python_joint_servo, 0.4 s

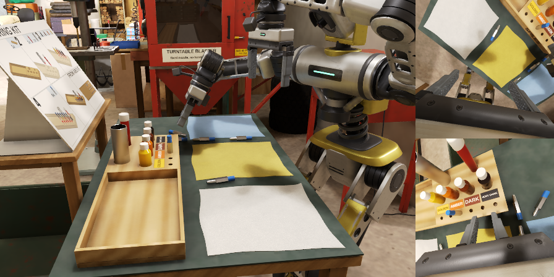R joints 65 60 -55 126 -122 96 -93, 452 -258 103, 50 -10 -86, -46 -87 -17, 30. L joints 126 16 -88 95 -54 98 -98, 342 7 275, 0 0 -100, 0 -100 0, 110. Torso joints 306. Base. Camera 937 634 453, -51 -78 -37, -83 55 -1
right.servo_j([1.126, 1.048, -0.968, 2.208, -2.136, 1.684, -1.630])
right.gripper.move(0.030)
left.servo_j([2.199, 0.281, -1.539, 1.654, -0.947, 1.710, -1.711])
left.gripper.move(0.110)
torso.move(0.306)
base.move(0.000, 0.000, 0.000)

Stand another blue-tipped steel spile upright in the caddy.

right.servo_j([1.117, 1.156, -0.866, 2.083, -1.839, 1.686, -1.645])
